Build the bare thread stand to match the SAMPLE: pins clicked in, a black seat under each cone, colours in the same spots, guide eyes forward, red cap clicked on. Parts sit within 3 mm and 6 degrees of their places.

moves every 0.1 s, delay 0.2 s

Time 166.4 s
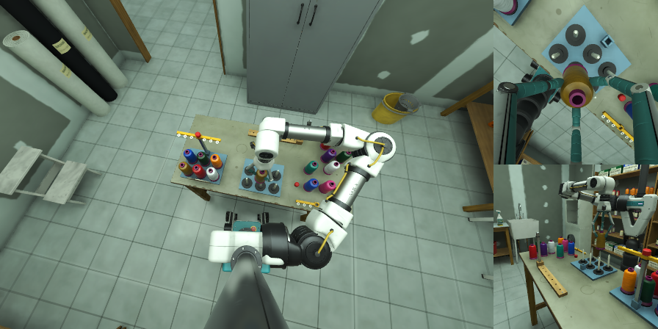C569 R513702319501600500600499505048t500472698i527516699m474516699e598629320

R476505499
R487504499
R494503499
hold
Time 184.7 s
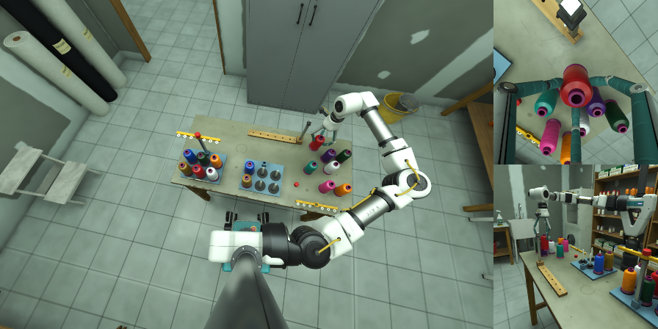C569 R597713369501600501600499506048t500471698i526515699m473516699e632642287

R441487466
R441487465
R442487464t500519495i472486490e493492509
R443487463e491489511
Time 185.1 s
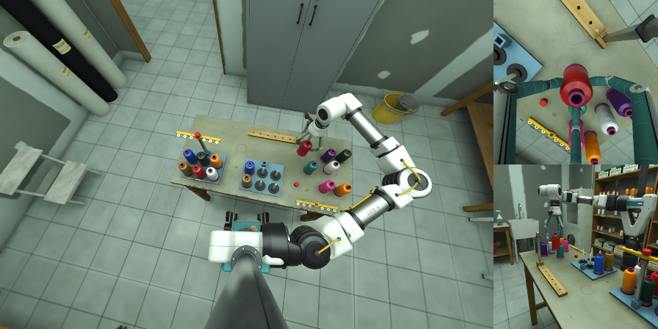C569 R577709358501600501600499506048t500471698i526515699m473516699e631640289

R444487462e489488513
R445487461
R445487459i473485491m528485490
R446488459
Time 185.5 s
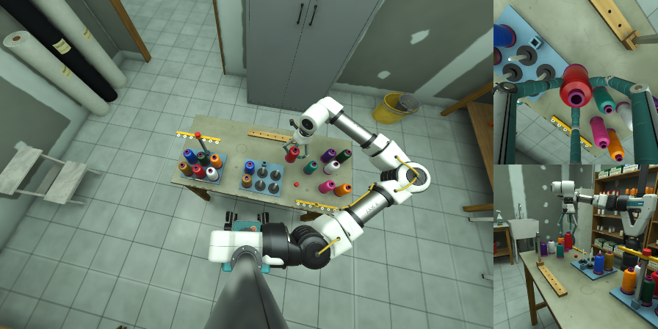C569 R556704345501600501600499506048t500471698i526516699m473515699e627636294

R446488458
R447488457e478486522
R449490457e475483522
R453493459
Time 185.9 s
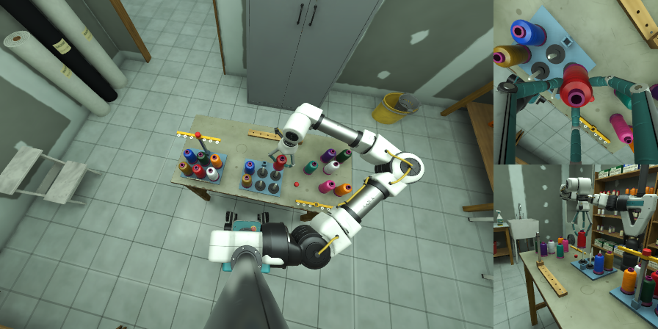C569 R540701333501600501600499506048t500471698i526515699m473516699e620632302

R460500464
R468507472
R478511480
R487512488
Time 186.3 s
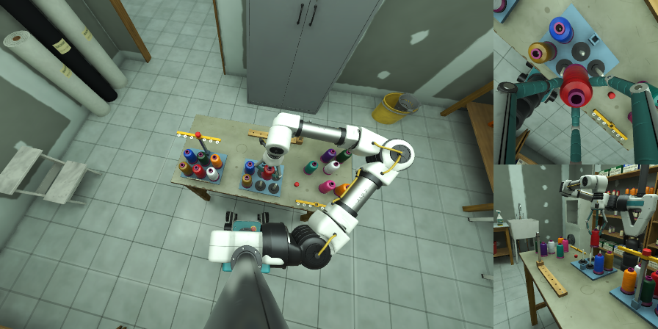C569 R525700320501600501600499506048t500471698i526515699m473516699e611627310

R494509494
hold
hold
hold
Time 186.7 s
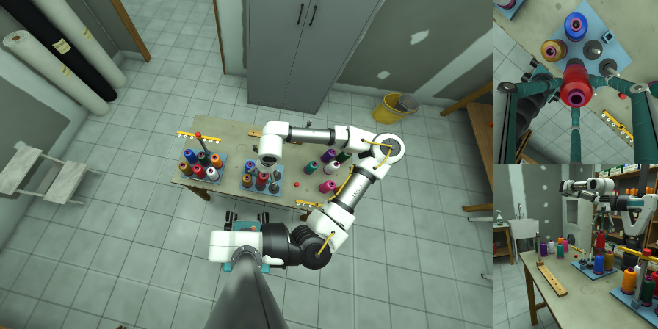C569 R521704316500600500600500506048t500471698i526515699m473516699e608628313

hold
R498506499i473486491m529486491
R498514499499500499500
R498526499
R498536499e498517506
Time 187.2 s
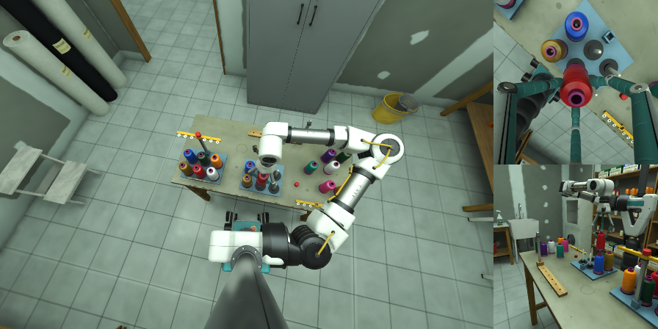C569 R521705316500600500600500506048t500471698i526515699m473516699e608629313

R498543499500500499500e498521507
R498546498e498520507
R499542498
R499535499t500514497i479490494m522488493
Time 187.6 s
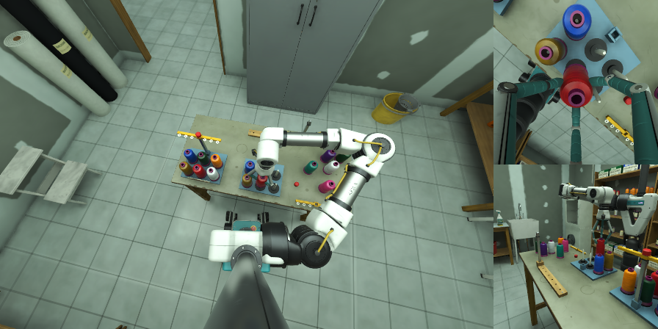C569 R520719317502600499600499506048t500471698i526515699m473516699e606636317

R499524499t500505499i493496498m507496498
R499516498t500499500i501500500m499500500
R499508499t500499500i501501500m499501500
R499503499t500498500i501501500m499501500
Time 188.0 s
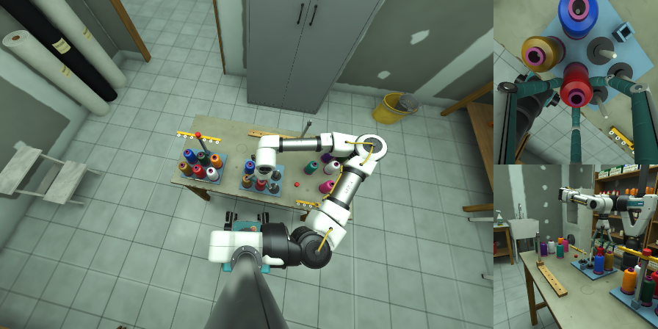C569 R520729316502600499600498506049t500471699i527516699m473517699e606640318

Rt500498500i501501500m499501500
Rt500494500i505503500m496502500
Rt500494500m496502500
Rt500495501
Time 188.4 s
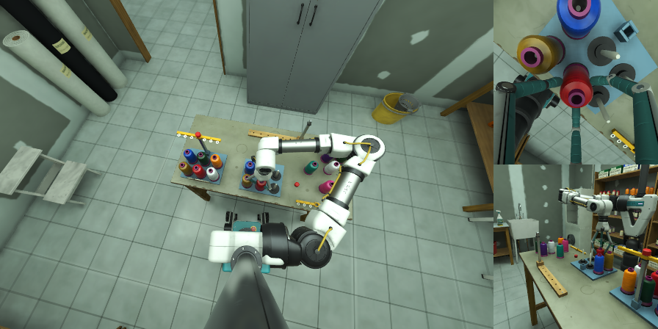C569 R520731316502600499600498506054t500468699i529517699m471518699e606641318

hold
R499495499m499500500
R499488499
R499479499
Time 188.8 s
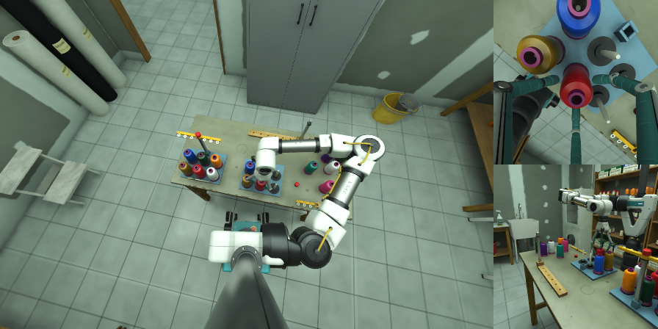C569 R520731316502600499600498506064t500462700i533519699m467519699e606640318

R499471499
R505469502
R515473505
R530480510t500499500i501500500m499500500
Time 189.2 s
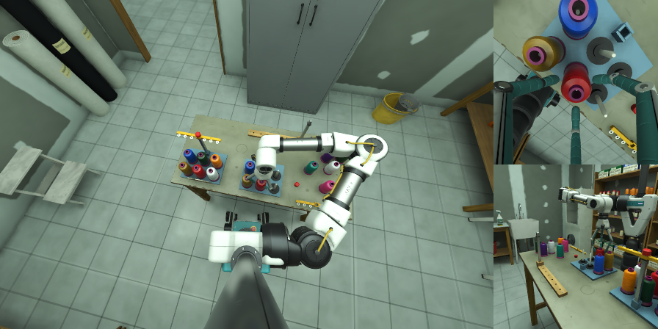C569 R521723316502600499600499506064t500462700i533519699m467519699e607637316

R546487514e546500458
R556492517
R562495519500500500500
R564497521
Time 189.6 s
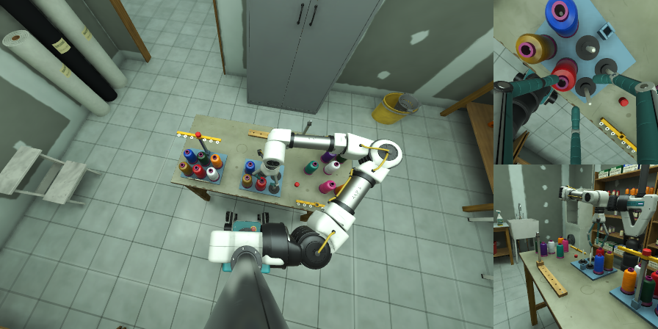C569 R532718320501600499600499506065t500461700i534519699m466519699e620636304

R564497521
R564497521500500500500
R564496521e528509449
R564496521
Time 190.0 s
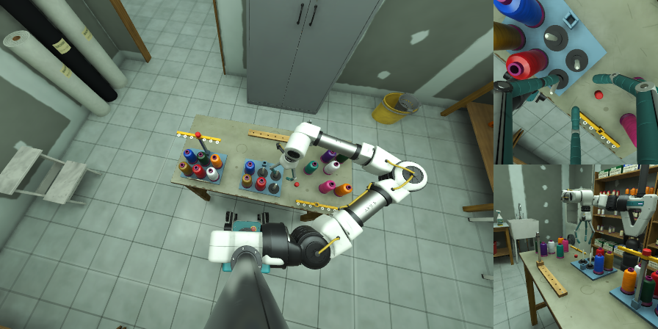C569 R553717327500600499600500506065t500461700i534519699m466519699e633641286

R564496521
R564497521501500499500
R564497521
R564497521
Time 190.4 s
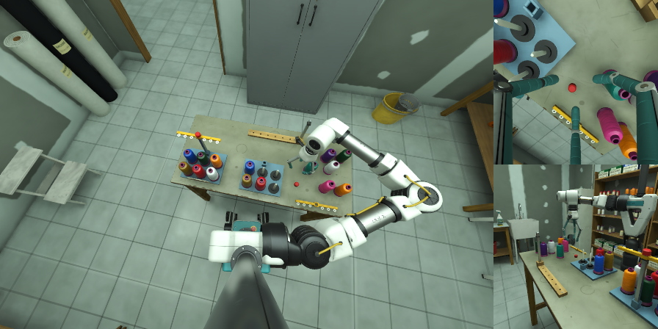C569 R576716335500600499600500506065t500461700i534519699m466519699e639644272

R564496521
R565496521
R565496521
R564497520
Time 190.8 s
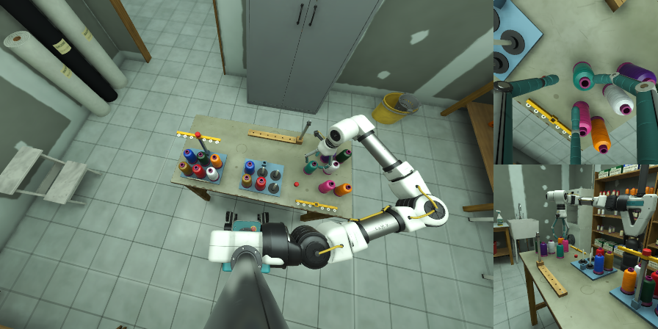C569 R598716342500600499600500506065t500461700i534519699m466519699e642647265

R564497520
R564496521
R564496521
R562498520
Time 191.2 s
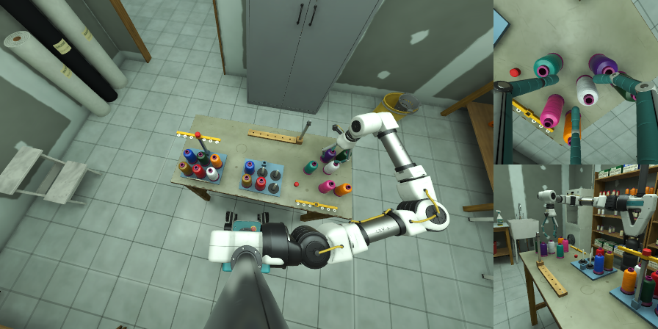C569 R620715349500600499600501506065t500461700i534519699m466519699e642647264

R558500519
R549505516
R537512512
R524516507
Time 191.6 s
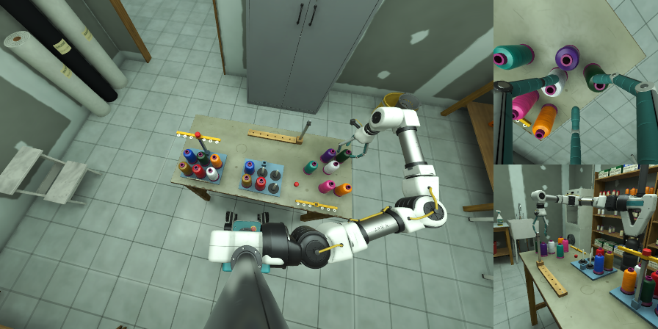C569 R643715357499600499600501506065t500461700i534519699m466519699e640647268

R512515503
R504511501
Re500496503
hold
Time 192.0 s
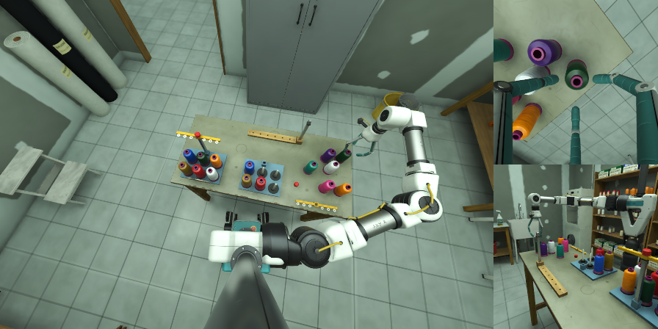C569 R650720359500600499600500506065t500461700i534519699m466519699e640649270

hold
hold
hold
R499503498
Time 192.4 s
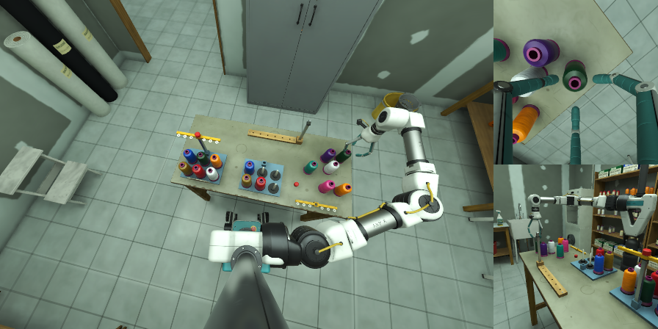C569 R650722359500600500600500506065t500461700i534519699m466519699e640647270

R498509498
R498519498500500501500
R498525499
R498527499
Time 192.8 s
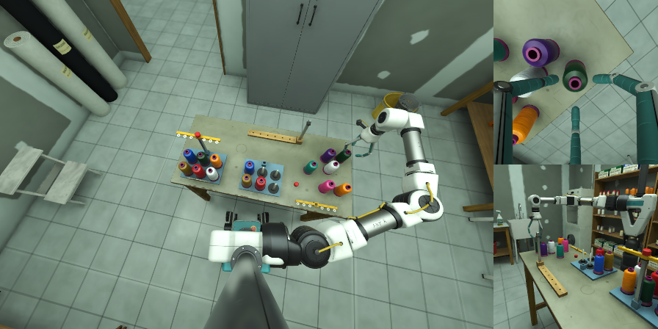C569 R650724359500600500600500506065t500461700i534519699m466519699e640648270

R498524499
R498518499
R499512499t500503500i498499500m502499500
R499506499t500505500i496498500m504498500
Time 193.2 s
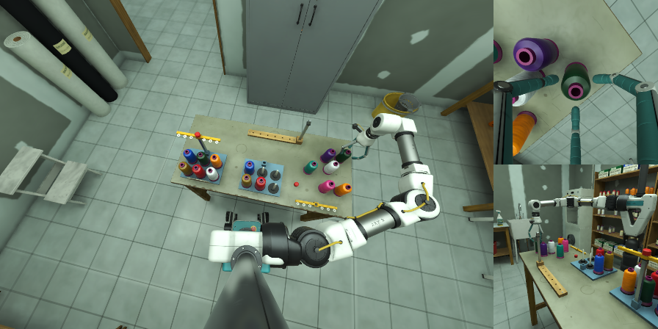C569 R649734359499600499600501506065t500461700i534519699m466519699e640650271

R499503499t500505500m504498500
Rt500505500i496498500m504498500
Rt500505500i496498500m504498500
Rt500505500i496498500m504498500
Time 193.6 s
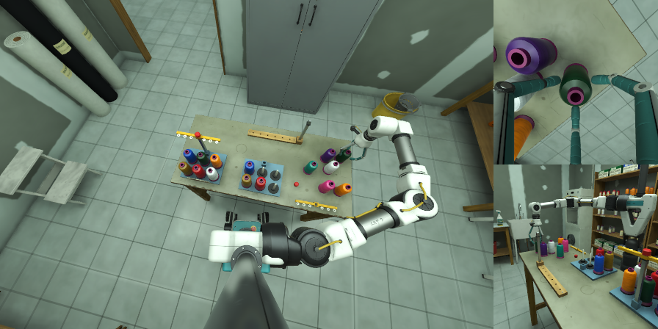C569 R650736359500600500600501506057t500466700i530518699m470517699e640651271

Rt500499500i496498500m504498500
Rt500504499i496497499m505497499
Rt500513497i486492496m514492496
R498494498t500522494i477487492m523487492
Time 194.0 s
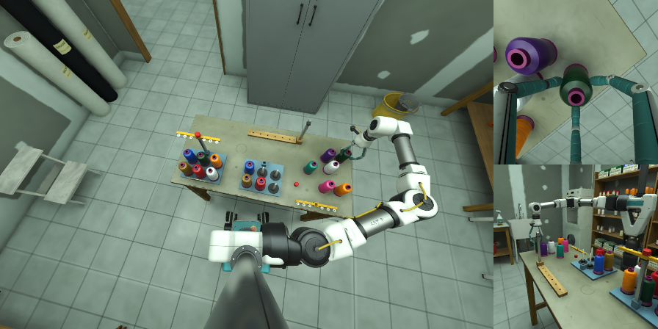C569 R650736359499600500600501506052t500467700i528516700m472516700e640651271

R498488498t500523493i474485491m526485491
R498475498t500521494m526484491
R498462498m526483491
R495449497t500519495
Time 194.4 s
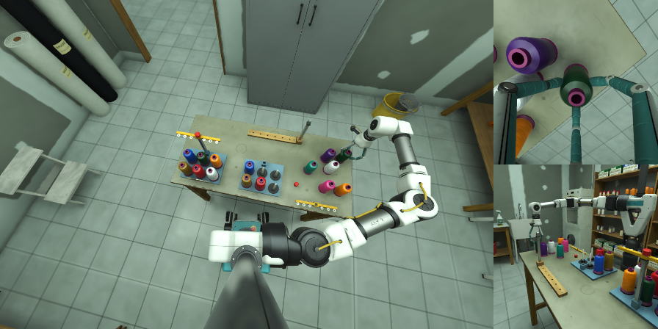C569 R649734359499600500600501506048t500471698i527516699m474517699e640650270

R491440496
R483438492
R475441488e500486493
R465453483e501488490
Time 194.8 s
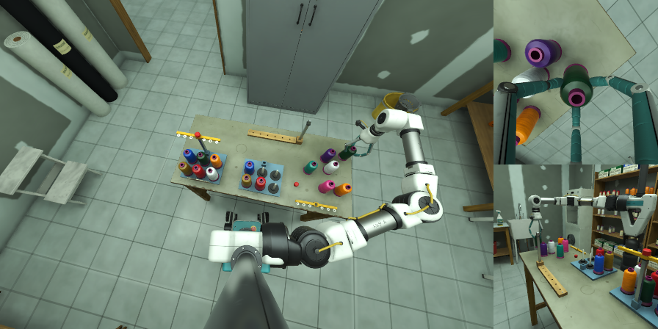C569 R648717358499600500600501506048t500471699i527516699m474516699e640647268

R455469478
R446483476
R440492476
R436495478
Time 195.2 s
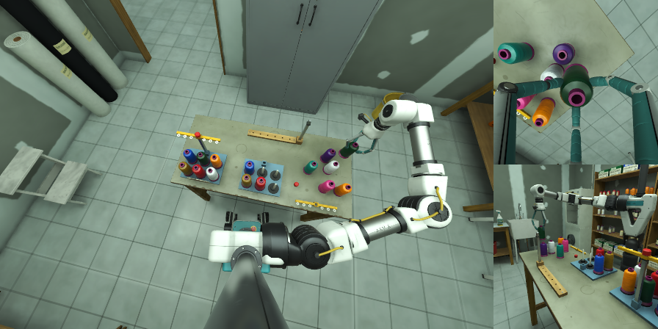C569 R634702352500600500600500506048t500471699i527516699m473516699e641644263

R434497480
R433497482
R433497484
R433497486e496493513
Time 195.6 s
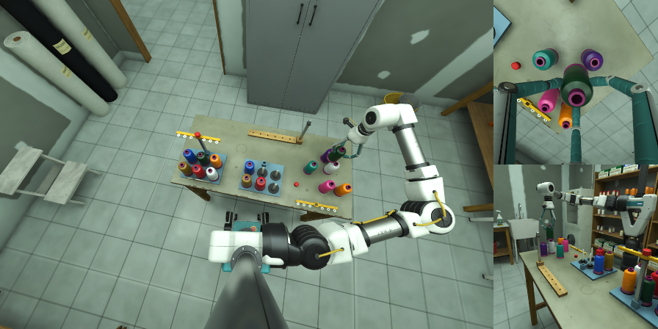C569 R615701346500600500600500506048t500471699i527516699m473516699e641644263

R432498487
R432498489
R432498490
R432497491
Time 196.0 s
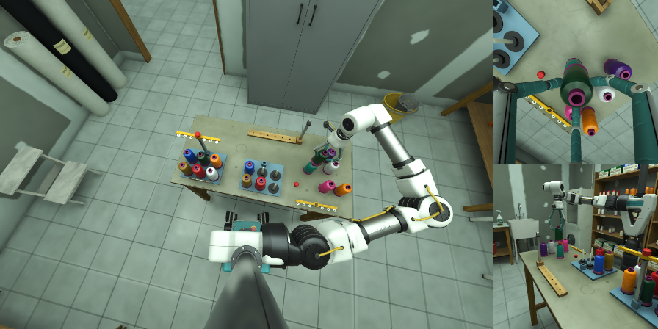C569 R592702342500600500600500506048t500471699i527516699m473516699e639641270

R432497492e483487535
R432497492e480486537
R432497493i474485491e477486539
R432498493e474486540
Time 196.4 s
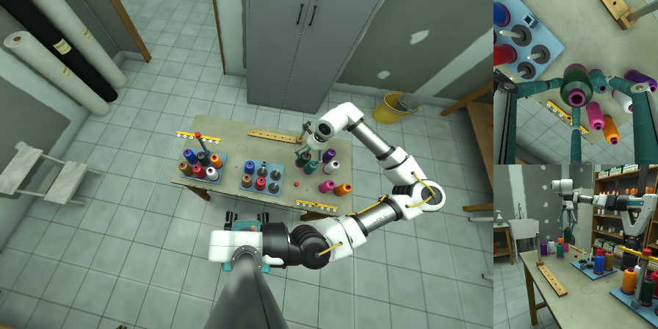C569 R566701339500600500600500506048t500471699i527516699m473516699e634637283

R431498494
R434499493
R438500494
R446502494
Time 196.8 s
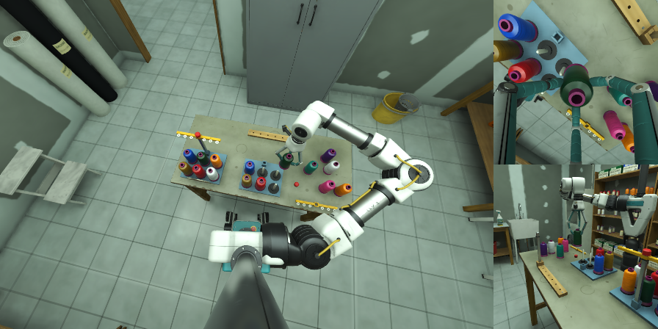C569 R547701338500600500600500506048t500471699i526516699m473516699e622631299

R455503495e472494526
R466504496e479495518
R478504497
R487504498
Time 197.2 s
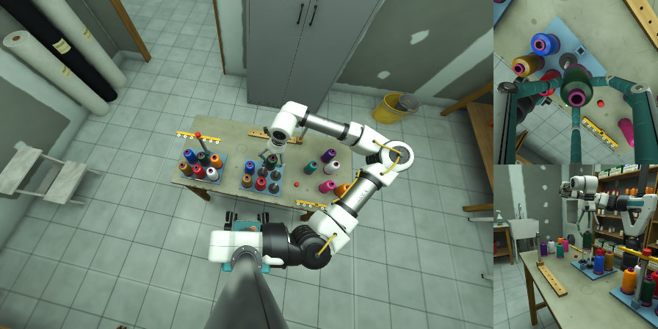C569 R529702336500600499600500506048t500471699i526516699m473516699e612628309

hold
hold
hold
hold
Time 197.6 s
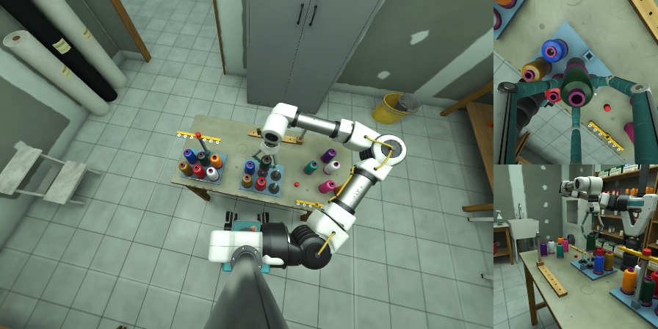C569 R525704336500600500600500506048t500471699i526516699m473516699e610628311

R498505498500500499500
R498513498
R497527498500500498500
R498537499
R498544499
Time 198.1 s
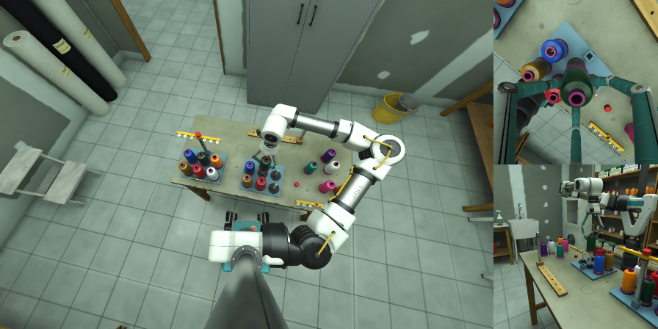C569 R525706336500600499600500506048t500471699i526516699m473516699e610630313

R499547499
R499543499e500519504
R499536499t500514497i480489494m520487493
R499526499t500505499i493496498m507496498
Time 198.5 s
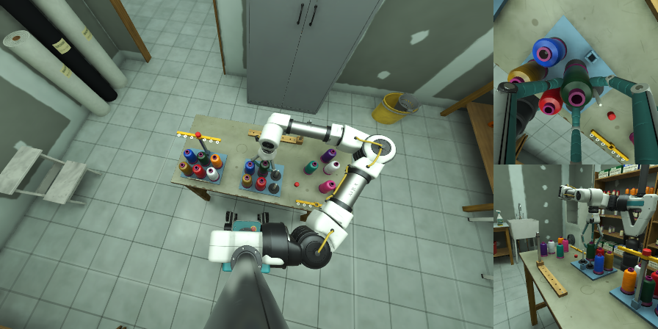C569 R525724336501600499600499506048t500471699i526516699m473516699e608638315

R499517498t500499500i501500500m499500500
R499508499t500499500i501501500m499501500
Rt500498500i502501500m499501500
R499500499t500498500i502501500m499501500
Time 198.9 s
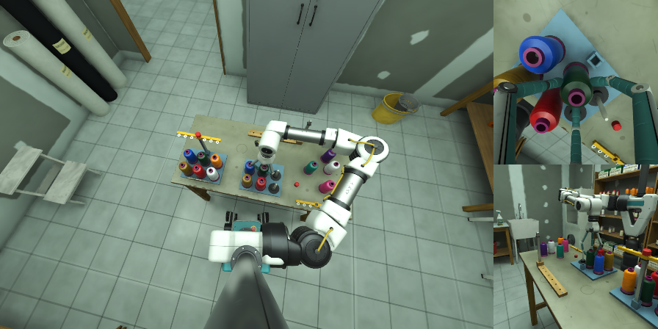C569 R525731336501600499600499506052t500469699i528517699m472517699e608641316

R499500499t500494500i505502500m496502500
Rt500494500m496502500
hold
Rm498500500
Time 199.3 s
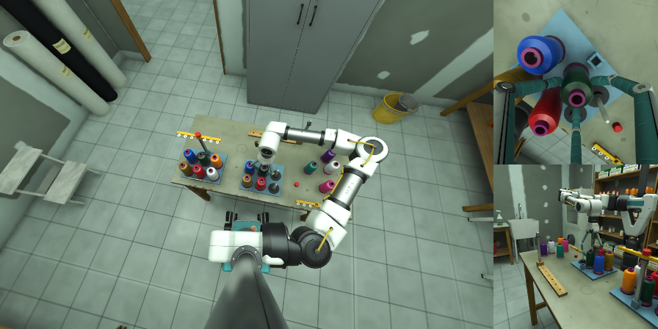C569 R525731336501600499600499506059t500465699i531519699m469519699e608641316

R499495499
R499488499
R499478499
R499469499
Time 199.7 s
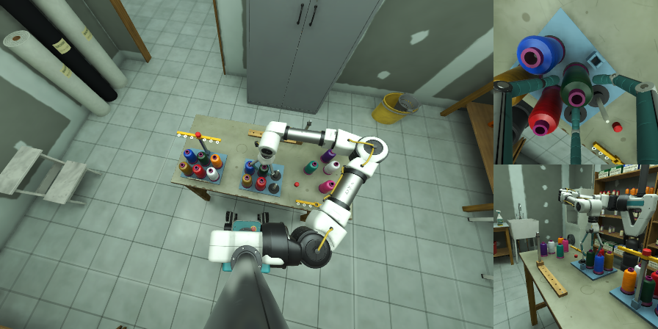C569 R525729336501600500600499506064t500463699i533520699m467519699e608640316

R506467499
R518472500
R535480501500501500500t500498500i501500500m499501500
R551487502500502500500e541500460
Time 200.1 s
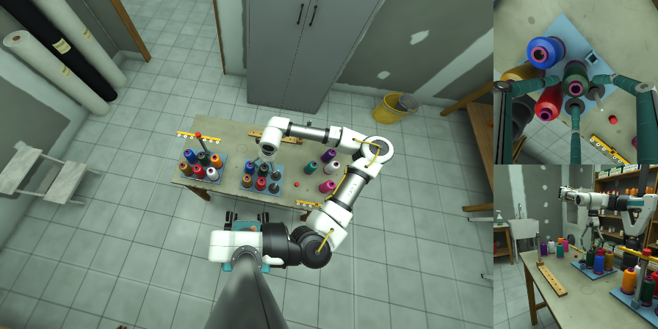C569 R527720336501600500600499506064t500462699i533520699m467519699e611636313

R561492503500503500500
R567495503t500500501
R568496503500502500500t500500501
R569496503500502500500
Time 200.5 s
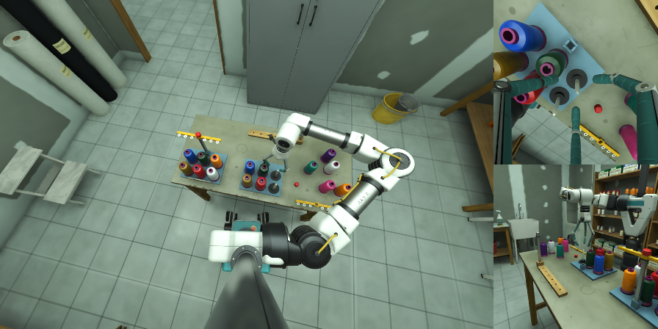C569 R546717337501600500600499504066t500461699i534519699m466520699e625638299

R569495503500503500500
R568496503
R568496503500503499500e522510451
R568496503500503499500e519509453
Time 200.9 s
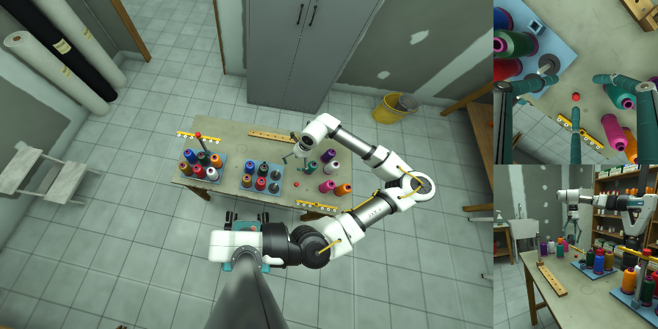C569 R570716339500600500600500501066t500461700i534519699m466520699e636642280

R569495503500503499500e516509456
R569495503
R569496503500502499500
R569496503500503499500
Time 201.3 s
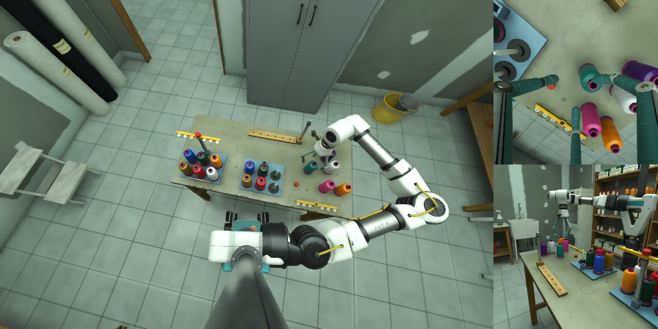C569 R593715340500600500600500498066t500461700i534519699m466520699e641645265

R566497503
R563498503501503499500
R553504502
R541512501
